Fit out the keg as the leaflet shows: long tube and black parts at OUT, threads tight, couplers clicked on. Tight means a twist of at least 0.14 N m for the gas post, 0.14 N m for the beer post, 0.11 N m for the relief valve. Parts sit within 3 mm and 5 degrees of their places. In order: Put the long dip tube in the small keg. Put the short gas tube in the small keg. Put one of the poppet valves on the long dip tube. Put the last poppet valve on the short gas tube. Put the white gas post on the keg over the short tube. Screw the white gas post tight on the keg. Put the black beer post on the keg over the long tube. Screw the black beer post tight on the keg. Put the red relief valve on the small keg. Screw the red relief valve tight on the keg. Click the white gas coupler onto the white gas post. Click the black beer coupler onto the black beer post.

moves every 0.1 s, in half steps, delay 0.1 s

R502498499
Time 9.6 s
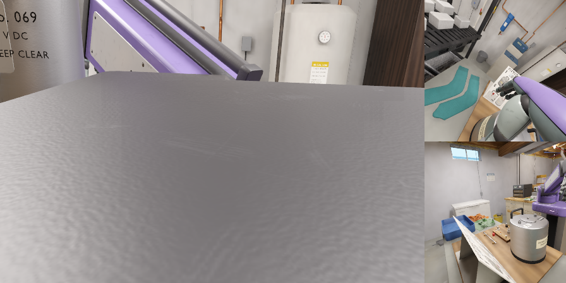C519 R434532434500600500507500600093t515490622i521603619m504605623r487605619l472601598e452492389

hold
Ri501500500r500493502l500498501
Ri502500500m501500500r500464501l501481507
Rm502500500r501442485l504457503
Rm502500500r503441464l509441481
Ri501500500r504464463l509454467
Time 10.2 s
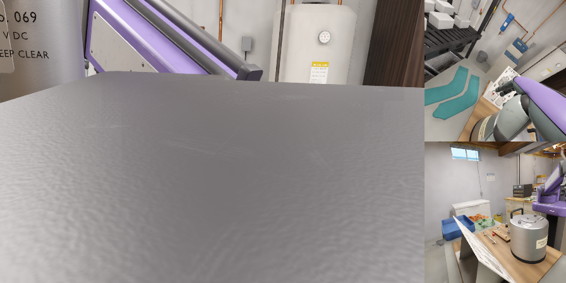C519 R434532434500600500507500600093t515490622i523603619m505605623r487556614l474568605e452492389

Rr502486474
Rl503494489
Rr501499495l501499498
R503494500l501499498
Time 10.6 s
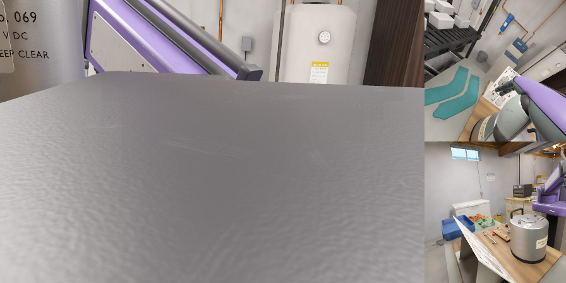C519 R434532434500600500507500600093t515490622i524603619m506605623r491532581l481533574e452492389

R503480500e498482501
R503462500r500499498l501500498e499462498
R503446498e499448498
R503442498l501500499e500446500
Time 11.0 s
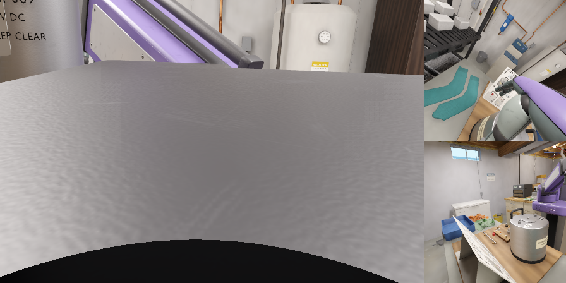C519 R434527434500600500507500600093t515490622i524603619m506605623r492531579l481532572e452486389

R502450499r500500499e497452500
R502460499e498460501
R502470499e497470500
hold
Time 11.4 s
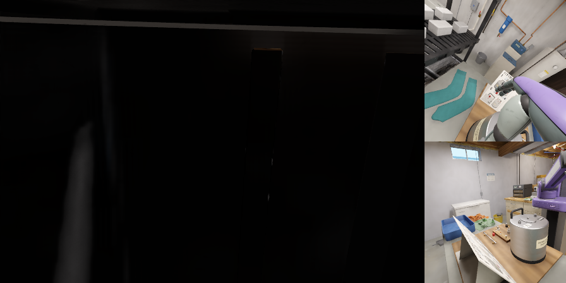C519 R434518434500600500507500600093t515490622i524603619m506605623r492531578l482532571e452477389

hold
hold
hold
hold
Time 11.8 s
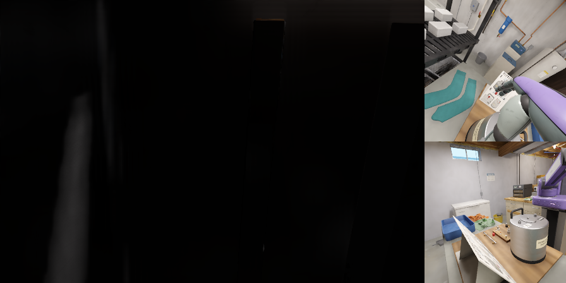C519 R434517434500600500507500600093t515490622i524603619m506605623r492531578l482532571e452477389

hold
B500496500
B500486500
B500472499
B499459499
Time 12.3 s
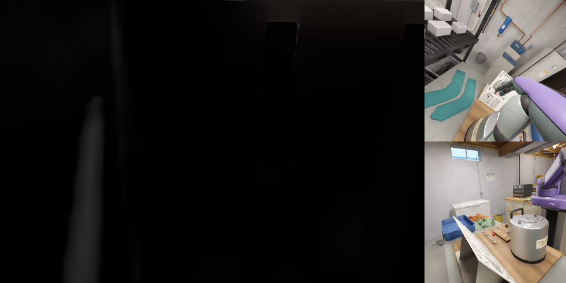C519 R439517434501600500507500600093t515490622i524603619m506605623r492531578l482532571e458477389

B499449499
B499441499
B500435499
B500432499
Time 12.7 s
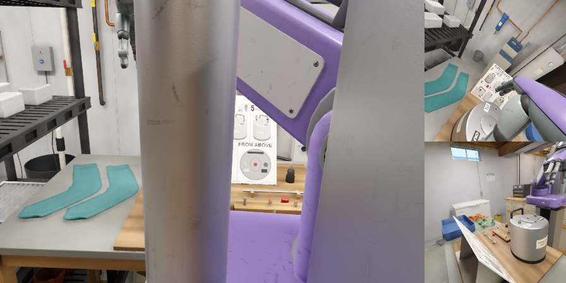C519 R463517432500600500507500600093t515490622i524603619m506605623r492531578l482532571e481477387

B499433499
B499435499
R502498499 B499443499
B500451499
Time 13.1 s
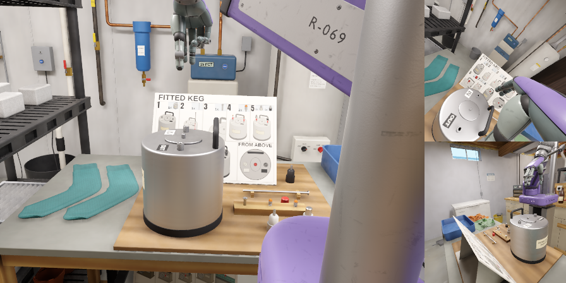C519 R490517430500600500508500600093t515490622i524603619m506605623r492531578l482532571e507477385

B500461499
B500474499
B499488500
hold
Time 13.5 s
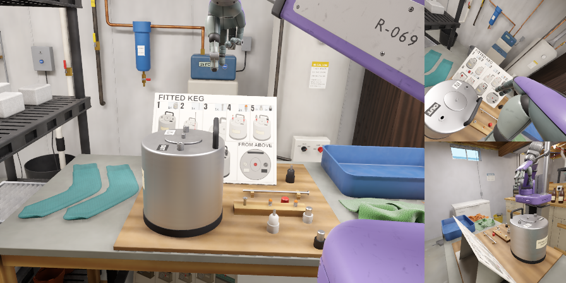C519 R502517429500600500508500600093t515490622i524603619m506605623r492531578l482532571e518477384

hold
hold
hold
hold
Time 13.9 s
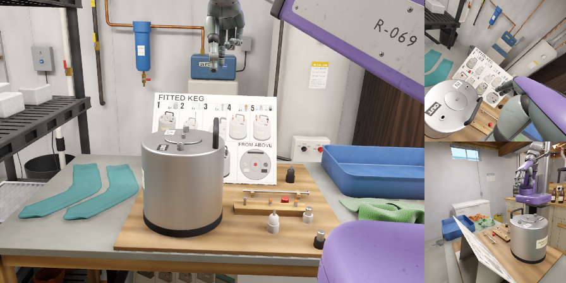C519 R501517429500600500508500600093t515490622i524603619m506605623r492531578l482532571e518477384

hold
hold
R520514510t500503500i500498501m500497500
R539534526t500507500i500495502m500493500
R559556541t500510500i500492502m500491500
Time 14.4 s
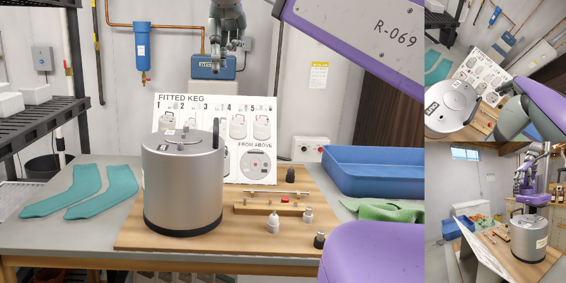C519 R504520431500600500508500600093t515494622i524601620m506602623r492531578l482532571e521479386

R569570551t500510500i500490503m500490500
R574578555t500510500i500491502m500489500
R574580555t500511500i500492501m500489500
R576580554t500510500i500492501m500489500
